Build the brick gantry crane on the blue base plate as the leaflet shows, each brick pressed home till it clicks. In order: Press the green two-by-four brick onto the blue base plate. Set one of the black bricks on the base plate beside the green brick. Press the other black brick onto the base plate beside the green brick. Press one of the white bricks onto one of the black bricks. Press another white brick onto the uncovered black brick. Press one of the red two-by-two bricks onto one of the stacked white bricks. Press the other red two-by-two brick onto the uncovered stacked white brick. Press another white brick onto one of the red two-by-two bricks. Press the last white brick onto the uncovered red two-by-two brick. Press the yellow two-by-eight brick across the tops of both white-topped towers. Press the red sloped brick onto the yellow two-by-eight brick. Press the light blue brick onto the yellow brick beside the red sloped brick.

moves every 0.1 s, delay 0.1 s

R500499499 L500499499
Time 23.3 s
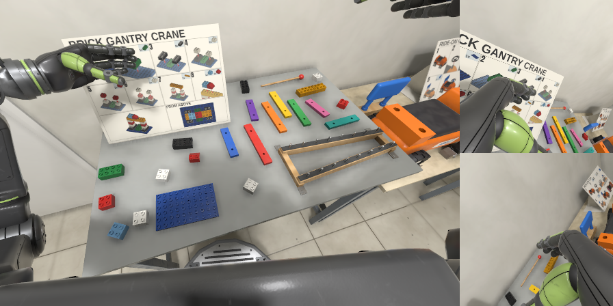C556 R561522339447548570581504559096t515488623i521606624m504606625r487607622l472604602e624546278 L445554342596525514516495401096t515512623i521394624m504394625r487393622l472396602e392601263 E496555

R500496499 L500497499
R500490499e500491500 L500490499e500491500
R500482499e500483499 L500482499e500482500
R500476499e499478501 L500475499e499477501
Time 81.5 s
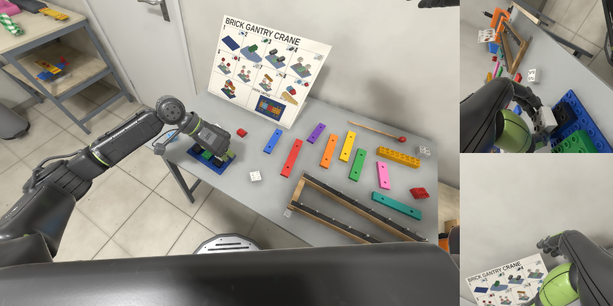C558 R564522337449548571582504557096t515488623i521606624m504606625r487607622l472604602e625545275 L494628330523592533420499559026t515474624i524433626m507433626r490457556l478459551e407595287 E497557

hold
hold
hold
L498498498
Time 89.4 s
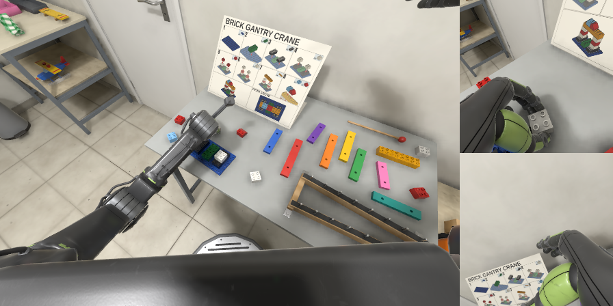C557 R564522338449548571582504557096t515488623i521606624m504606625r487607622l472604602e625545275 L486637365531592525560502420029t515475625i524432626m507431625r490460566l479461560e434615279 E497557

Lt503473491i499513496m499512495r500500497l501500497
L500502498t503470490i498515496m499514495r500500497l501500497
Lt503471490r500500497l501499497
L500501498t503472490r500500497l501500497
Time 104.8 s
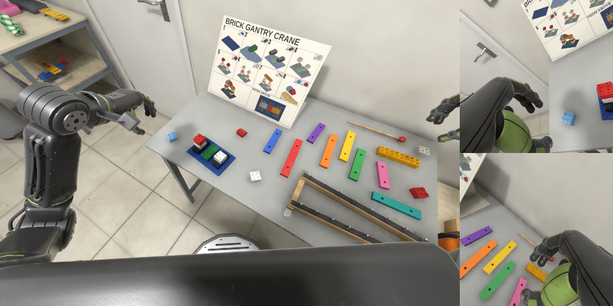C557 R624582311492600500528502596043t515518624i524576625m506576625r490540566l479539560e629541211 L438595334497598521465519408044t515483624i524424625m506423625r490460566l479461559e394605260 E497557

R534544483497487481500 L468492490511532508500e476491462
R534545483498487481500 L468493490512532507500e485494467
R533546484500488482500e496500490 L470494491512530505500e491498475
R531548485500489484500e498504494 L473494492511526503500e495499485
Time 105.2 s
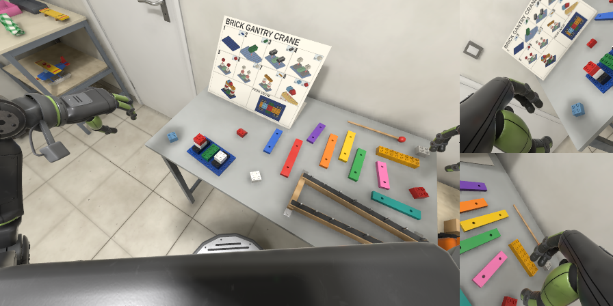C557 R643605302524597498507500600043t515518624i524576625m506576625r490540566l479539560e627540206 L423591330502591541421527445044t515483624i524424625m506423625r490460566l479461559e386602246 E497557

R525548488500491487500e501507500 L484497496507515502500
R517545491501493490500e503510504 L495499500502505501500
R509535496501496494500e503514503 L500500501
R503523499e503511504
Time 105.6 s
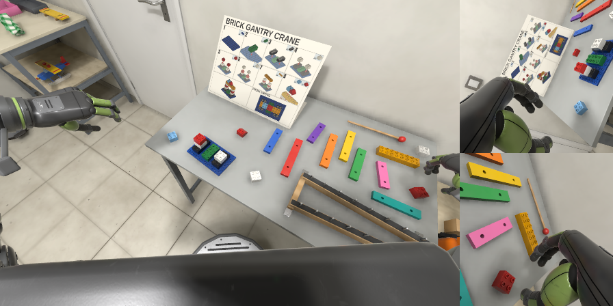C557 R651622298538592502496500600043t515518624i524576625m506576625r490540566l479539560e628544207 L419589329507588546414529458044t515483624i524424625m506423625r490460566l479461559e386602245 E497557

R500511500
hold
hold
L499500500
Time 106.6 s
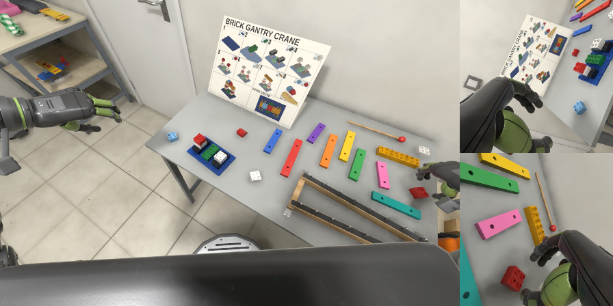C557 R652627298539592502496500600043t515518624i524576625m506576625r490540566l479539560e628545207 L419590329507589546414529458044t515483624i524424625m506423625r490460566l479461559e386602244 E497557

R500499501
hold
R501504499500500499500
R503513496499500498500
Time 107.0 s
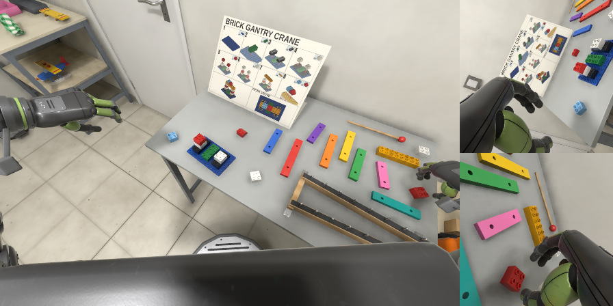C557 R652627298540592502496500600043t515518624i524576625m506576625r490540566l479539560e628546207 L419590329507589546414529458044t515483624i524424625m506423625r490460566l479461559e386602244 E497557

R504516496499501498500
R502513498
R500510500t500505500i500495500m500495500
R500511500
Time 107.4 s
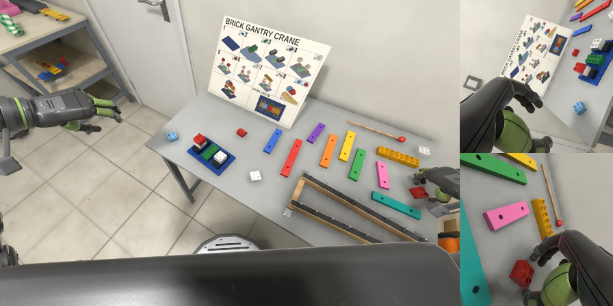C557 R653634297541591501496501600041t515519625i524575625m506575625r490540566l479539560e629549208 L419590329507589546414529458044t515483624i524424625m506423625r490460566l479461559e386602245 E497557

R500510500t500505500i500495500m500495500
R499506500t500505500i500495500m500495500
R499502501t500504500i500495500m500495500
Rt500499500i500495500m500495500
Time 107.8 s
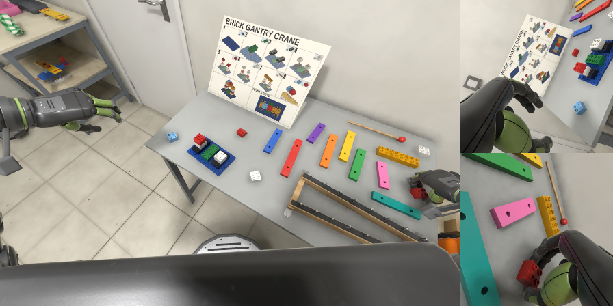C557 R653637297541591501496500600029t515524625i524568626m506568626r490540566l479539560e629551209 L419590329507589546414529458044t515483624i524424625m506423625r490460566l479461559e386602245 E497557

Rt500506498i500498499m500498499
Rt501518495i499493498m500494497r500500498l500500498
Rt503529491i499489497m500490496r500500497
Rt503530490i498486496m499487495r500500497l500500497
Rm499486495r500500497
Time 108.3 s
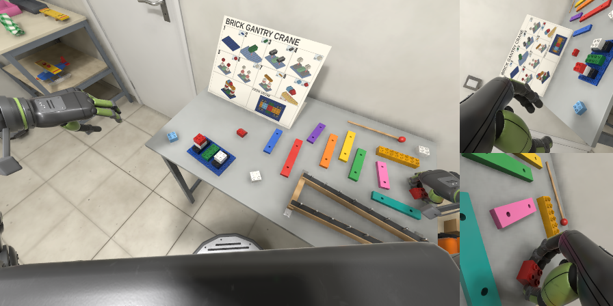C557 R653637297541591501496500600026t515527624i524568625m506568625r490540563l479540557e629551209 L419590329507589546414529458044t515483624i524424625m506423625r490460566l479461559e386602245 E497557

R500498500i498485495m499485494r500500497l501501498
R500494500t502521494i499489497m500489496r500500497l501501498
R496488503500499500500t502520494m500490496r500500497l501501498
R488481508500498500500l500500498
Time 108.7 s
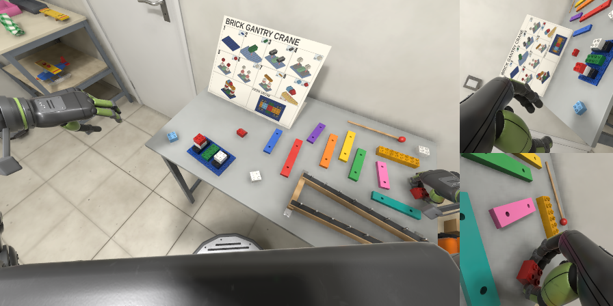C557 R653635297541591501496501600026t515526624i524567625m506567625r490540560l479540555e629549209 L419590329507589546414529458044t515483624i524424625m506423625r490460566l479461559e386602244 E497557

R476478515500496500500r500501497l500500498
R463481524500494500500e503505507
R452486529500492500500l500501498e506509517
R448489531500492500500e509507524
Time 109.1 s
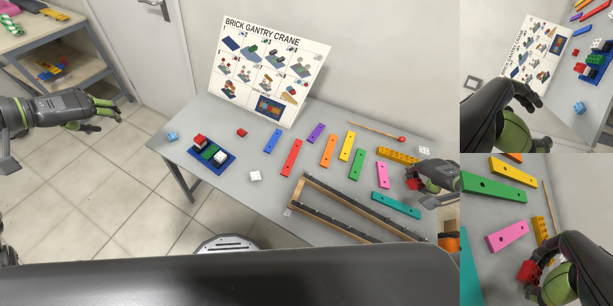C557 R641627305541591504489500599026t515526624i524567625m506567625r490541557l479541553e631550213 L419590329507589546414529457044t515483624i524424625m506423625r490460566l479461559e386602245 E497557

R447491529500492500500r499501499e509505532
R445492528500491500500e507506535
R444493526500491500500
R443493523500491500500r500502499
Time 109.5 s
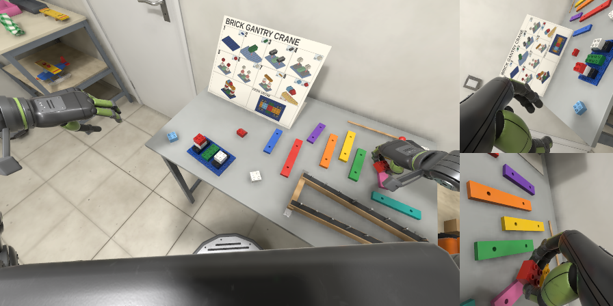C557 R617624318540591510476500597026t515526624i524567625m506567625r490542557l478542551e634552228 L419590329507589546414529457044t515483624i524424625m506423625r490460566l479461559e386602244 E497557

R442494521500491500500
R442495519500491501500
R441495517500490501500
R441495514500490500500
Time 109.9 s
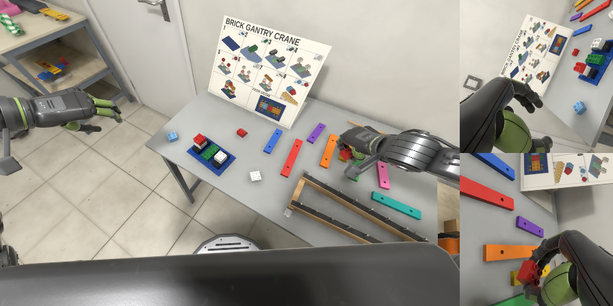C557 R588621329537591516461500592026t515526624i524567625m506567625r490543556l478542551e634553250 L419590329507589546414529457044t515483624i524424625m506423625r490460566l479461559e386602244 E497557

R441496512500491500500e486500557
R440496509500491500500
R440495507500491500500
R440497504500491500500
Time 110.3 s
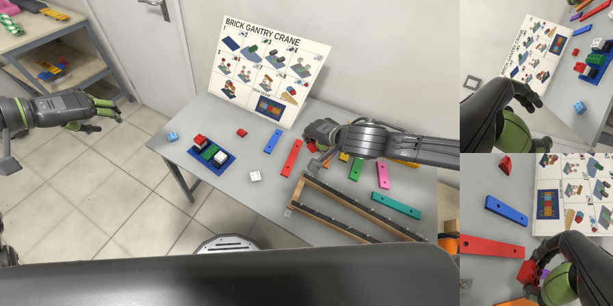C557 R565620333535591520450500587026t515526624i524567625m506567625r490543556l478542551e626554275 L419590329507589546414529457044t515483624i524424625m506423625r490460566l479461559e386602244 E497557

R440497503500491500500e465503552
R440497501500491500500e459500550
R440497498500491501500e457502544
R439497496500491501500e453504540
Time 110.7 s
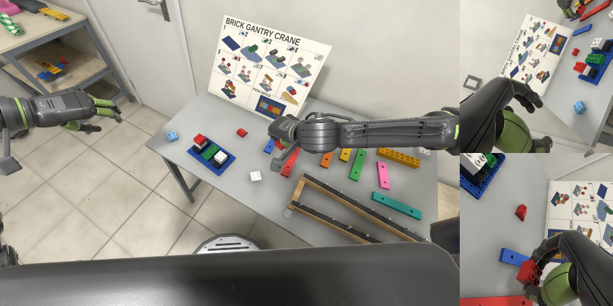C558 R538619335532591524439500579026t515526624i524567625m506567625r490543556l478542551e609555297 L419590329507589546414529457044t515483624i524424625m506423625r490460566l479461559e386602244 E497557

R440499493500491500500e451505536
R440499492501491500500e449507531
R443501490501491501500e450508524
R447503489500492501500e452507519
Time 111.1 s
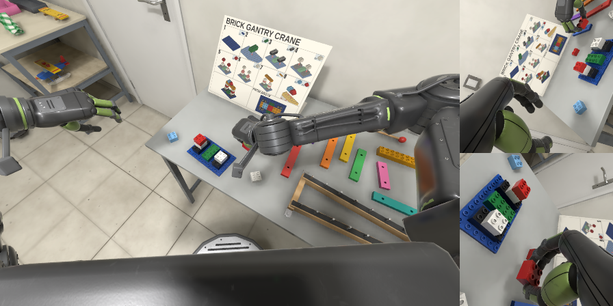C558 R507619332528591529428500569026t515526624i524567625m506567625r490543556l478542551e587558311 L419591329507589546414529457044t515483624i524424625m506423625r490460566l479461559e387602244 E497557

R459505491500494500500t503522493m499489496e460506513
R474508493500496500500t502521494m499490497
R487507495
R496503497500499501500
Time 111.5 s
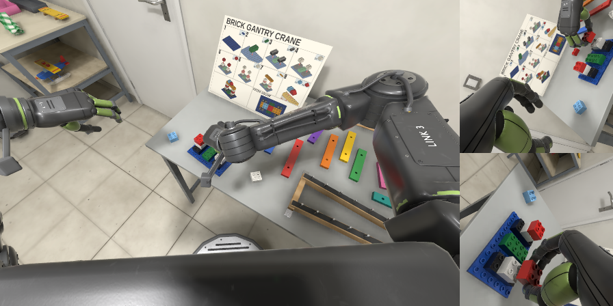C558 R495622329527591530424501565026t515526624i524567625m506567625r490543556l478542551e574561314 L420590329507589546414529457044t515483624i524424625m506423625r490460566l479461559e387602244 E497557

hold
hold
hold
hold
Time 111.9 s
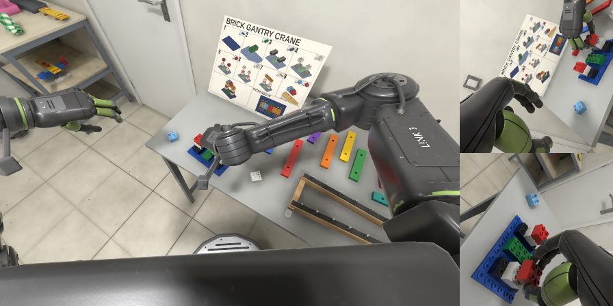C558 R494623329526592531423500564026t515526624i524567625m506567625r490543556l478542551e574561314 L420590329507589546414529457044t515483624i524424625m506423625r490460566l479461559e387602244 E497557

hold
R502499499
hold
R502499499
hold
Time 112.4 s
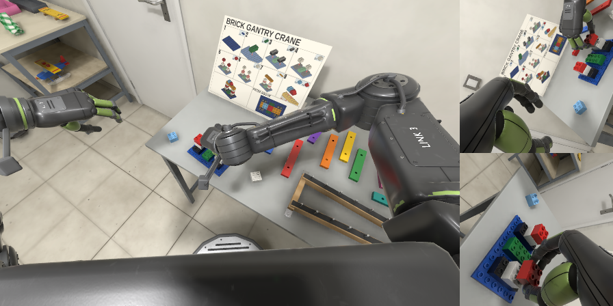C558 R494622329526592531423500564026t515526624i524567625m506567625r490543556l478542551e574561314 L420590329507589546414529457044t515483624i524424625m506423625r490460566l479461559e387602244 E497557

hold
R501502497502499499500
R501504496
R501504497502499499500
R501502499
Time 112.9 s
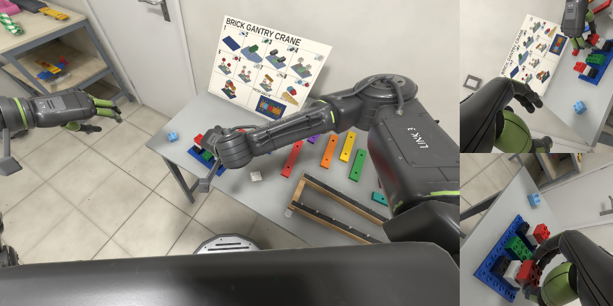C558 R494624328526591533423500563026t515526624i524567625m506567625r490543556l478542551e574562314 L420590329507589546414529457044t515483624i524424625m506423625r490460566l479461559e387602244 E497557

R500501498500500500500
R500501498
R502500499
R503500499
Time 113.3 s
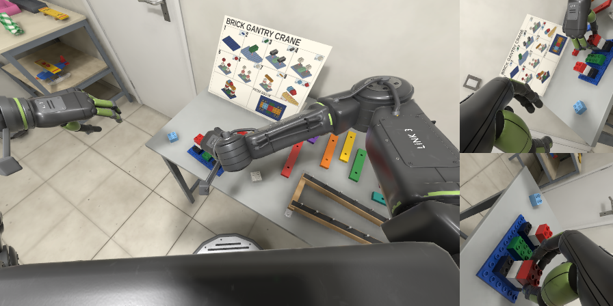C558 R494625328527590533422500563026t515526624i524567625m506567625r490543556l478542551e573563314 L420590329507589546414529457044t515483624i524424625m506423625r490460566l479461559e387602244 E497557

R503500500t502523493i499488497m500489496
R502501501t501521494i499490497m500490496
R500501501t502523493i499488497m500489496
R500502500t502526491i498487496m500487495
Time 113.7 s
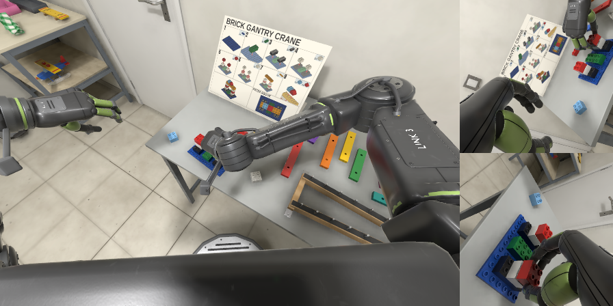C557 R494625328527590533422500563026t515526624i524567625m506567625r490543556l478542551e574563314 L420590329507589546414529457044t515483624i524424625m506423625r490460566l479461559e387602244 E497557

R501506500t503529489i498486496m499486494
R502511500
R502510500
Rm500487495
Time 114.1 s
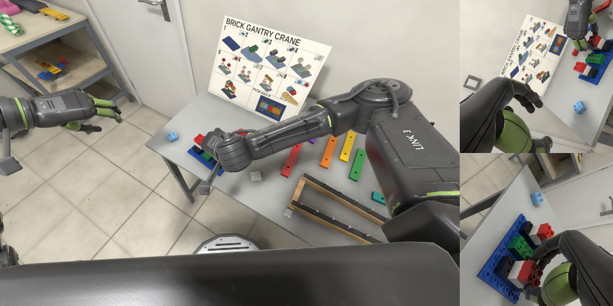C557 R494626329526590534422499563026t514526624i523566625m505566624r490543556l478542551e573564315 L420590329507589546414529458044t515483624i524424625m506423625r490460566l479461559e387602244 E497557

R502501500
R502495499
R501495499
Rt503526492i499488497m500488496l500500499
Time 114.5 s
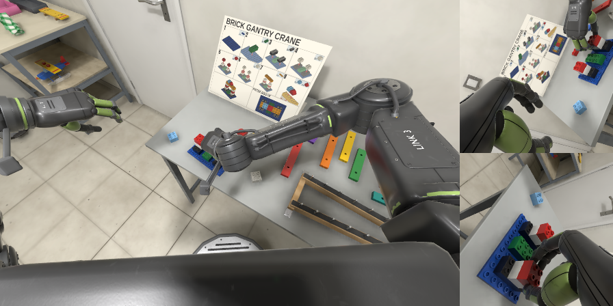C558 R494625328527591533422500563026t515526624i523567625m506567625r490543556l478542551e574563314 L420591329507589546414529457044t515483624i524424625m506423625r490460566l479461559e387602244 E497557

Rt502521495i499491498m500491497
Rt502521494
Rm499490496
Ri499490497
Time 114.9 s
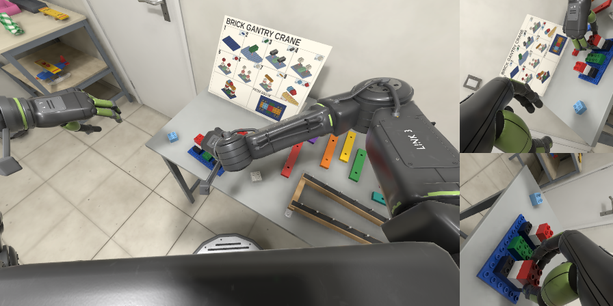C558 R494625328527591533422500563026t515526624i524568625m507568625r490543556l478542550e574563314 L420590329507589546414529457044t515483624i524424625m506423625r490460566l479461559e387602244 E497557

hold
R501499499t501510498i499495499m500495498
R501501499t500500501i499500500m501500500
Rt500498500i500502500m500502500
R501500499t500497499i500504500m500504500
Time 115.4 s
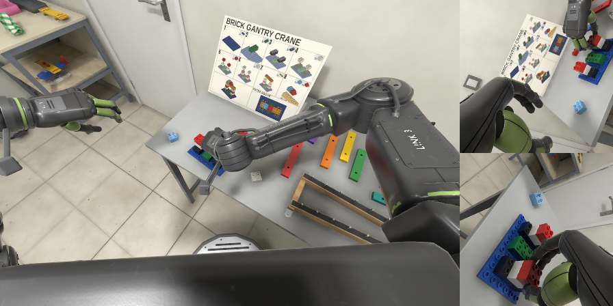C558 R494625328527590533422500563030t515524625i523569625m507569625r490543556l478542550e574564314 L420590329507589546414529457044t515483624i524424625m506423625r490460566l479461559e387602244 E497557

Rt500494499i500507500m500507500r500499502l500499501
Ri500505500m500505500r500496504l500499503
Rr500499505l501498506
R501496499t500499500r500499503e499495501
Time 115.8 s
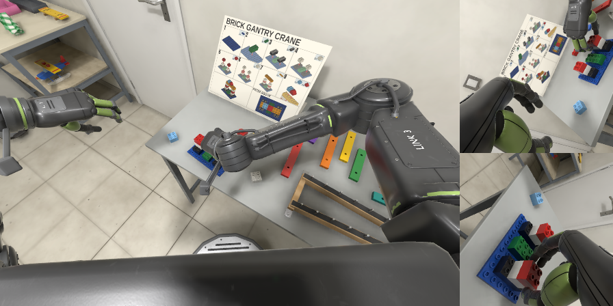C558 R494626328527590533422500563041t515519624i523575625m507575625r490541559l478540553e574564314 L420590329507589546414529457044t515483624i524424625m506423625r490460566l479461559e387602244 E497557

R501489499r500501504l500500502e500489502
R506483497497496502500t500499500i500501500m500501500r500501503l500500502e513488498
R515481493492490506500r500501503e539485491
R525484490486483509500r500500502
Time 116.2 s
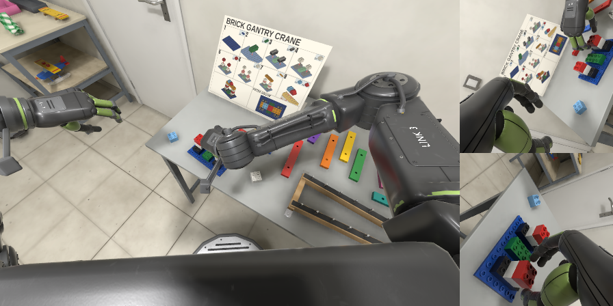C558 R496621327523592531420500559042t515518624i523575625m507575625r490542563l478539557e582558313 L420590329507589546414529457044t515483624i524424625m506423625r490460566l479461559e387602244 E497557

R531491486481478509500l501500502
R530496486480478509500r500499501
R526498489481480508500r500499501
R523500492482482506500e527499481
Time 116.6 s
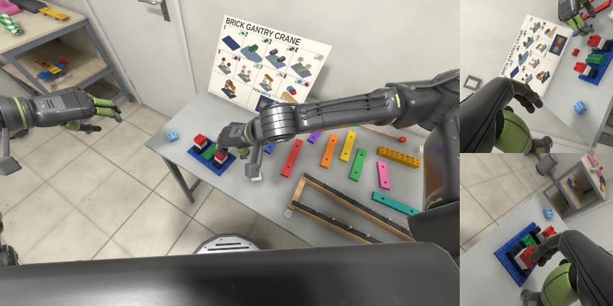C557 R507618321505599510405502532043t515518624i523576625m507576625r490541565l479539559e603551302 L419590329507589546414529458044t515483624i524424625m506423625r490460566l479461559e386602244 E497557

R523503492482481504500r500499501e520519484
R526507490480479503500e511526489
R526512489479479502500e502523496
R524519489480480500500e492520504
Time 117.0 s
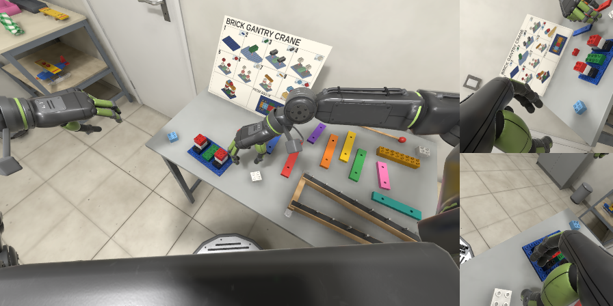C558 R517621316501598482400501502043t515518624i523576625m507576625r490540566l479539559e608560297 L419591329507589546414529457044t515483624i524424625m506423625r490460566l479461559e386602244 E497557

R518524490484484499500e489519506
R509523494491491499500e490515505
R504516498e494508503
R502507499
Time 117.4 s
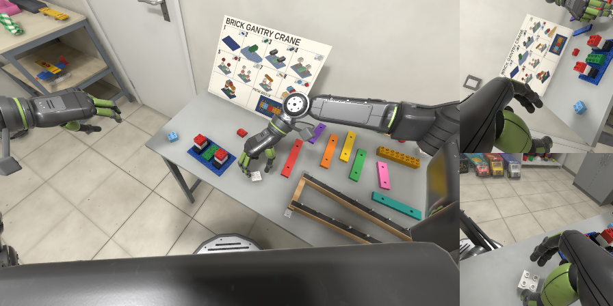C558 R524631312507593464401501483043t515518624i523576625m507576625r490540566l479539559e605566298 L419590329507589546414529457044t515483624i524424625m506423625r490460566l479461559e386602244 E497557

R501501499
hold
hold
R501504500
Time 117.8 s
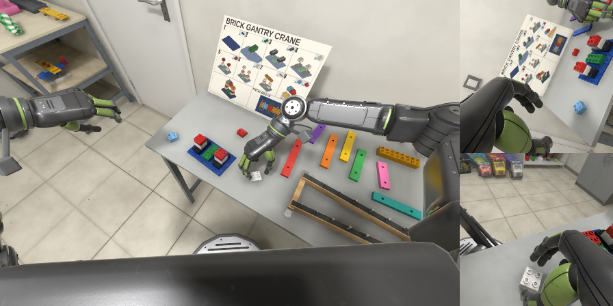C558 R524631312507593464401501483043t515518624i523576625m507576625r490540566l479539559e605566299 L419590329507589546414529457044t515483624i524424625m506423625r490460566l479461559e386602244 E497557

R501509500t500505501i500495500m500495500
R500512499
R500513499i500495500m500495500
R501509499t500505500i500495500m500495500
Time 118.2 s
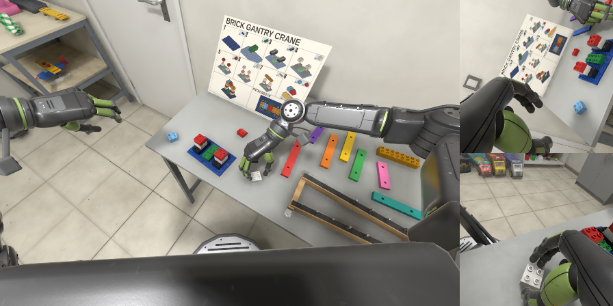C558 R524636312507593464401501483035t515522625i523571625m507571625r490540566l479539559e604569299 L419590329507589546414529457044t515483624i524424625m506423625r490460566l479461559e386602244 E497557

R501504499t500506500i500495500m500495500
Rt500506500i500495500m500495500
R501501499t500503499i500499500m500499500
Rt501513496i499494498m499495498r500500498l500500499
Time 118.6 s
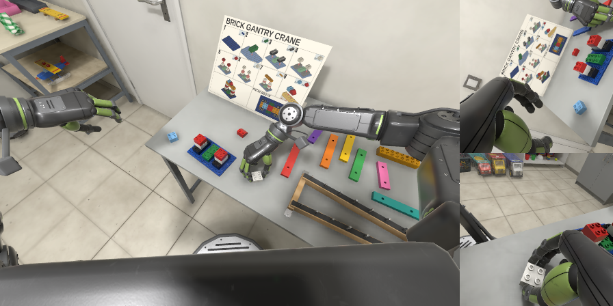C557 R524637313507593464401501483029t515524625i524568626m507568626r490540566l479539559e604569299 L419590329507589546414529457044t515483624i524424625m506423625r490460566l479461559e386602244 E497557

Rt502525492i499489497m499490496r500500497l500500497
Rt503531489i498485495m499486494r500500497
Rr500500497l501500497
Ri498484495m499485494r500500497
